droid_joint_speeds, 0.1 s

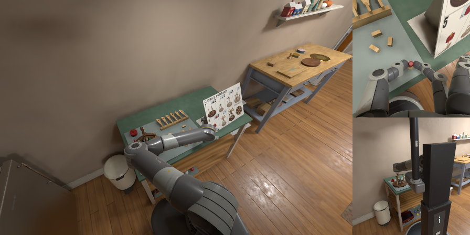R joints -36 106 -73 123 122 86 -12, 554 -274 76, 52 -24 -82, -37 -93 4, 10, tips 0 -19 176, 30 120 161, 0 14 178, -30 124 158. Torso joints 845. Base. Camera 15 129 954, 64 -24 -73, -35 -94 0

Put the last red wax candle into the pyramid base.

[0.00, -0.09, -0.15, 0.09, -0.21, 0.16, -0.07, 1.00, 0.000, 0.000, 0.000, 0.000, -0.034, 0.028, 0.000, -0.011, -0.008, 0.000, -0.018, 0.013, -0.003, 0.000, 0.000, 0.00]
